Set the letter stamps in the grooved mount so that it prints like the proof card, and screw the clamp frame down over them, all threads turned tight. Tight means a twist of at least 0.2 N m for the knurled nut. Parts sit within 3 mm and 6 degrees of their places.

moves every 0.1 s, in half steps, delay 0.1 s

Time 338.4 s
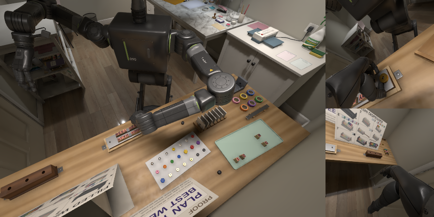C554 R364614375500600500484500401096t515488623i521606624m504606625r487607622l472604602e347576474 L475669349498600503550504413016t516475606i517431608m506457574r490460566l479461560e554598345

L525498467t501499500
L541500480
L546500510t501501501
L529500536e533492512
L503500540e507492503
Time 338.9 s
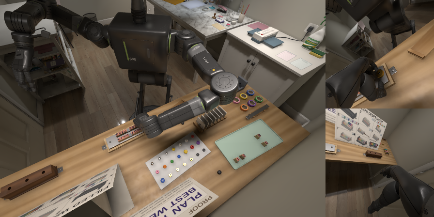C554 R363614375500600500484500401096t515488623i521606624m504606625r487607622l472604602e347576474 L480669346498600503550504413017t517474606i516428609m506457574r490460566l479461560e559599347

L469498518e472496489
L455498490e456502483
L471498464t499499499e463506486
L499500462e489506496
L533500482t498499499e522500508
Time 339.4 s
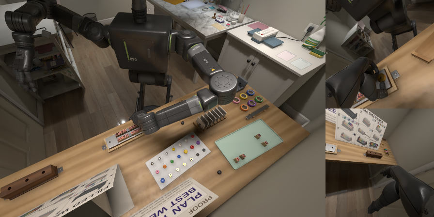C554 R364614375500600500485500401096t515488623i521606624m504606625r487607622l472604602e347576474 L476669348498600503550504413017t518476607i517431608m506457574r490460566l479461560e555598345

L549500512
L533498537
L503500542
L469498518t501500500
L453500488
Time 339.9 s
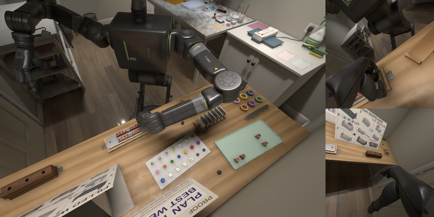C554 R364613375500600500485500401096t515488623i521606624m504606625r487607622l472604602e347576474 L482669350498600503550504413016t516475606i517431608m506457574r490460566l479461560e561598348

L471500464e463502486
L499500462t497498500
L535498481t498498500
L549498512
L533498537t500500499
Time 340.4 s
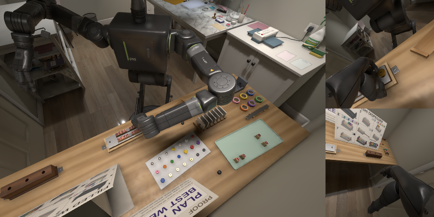C554 R363614375500600500485500401096t515488623i521606624m504606625r487607622l472604602e347576474 L478669345498600503550504413016t517475607i517431608m506457574r490460566l479461560e556599346

L501500540t501500500
L467500518t500501500e472496489
L453500488
L471498463t499499500
L501500461
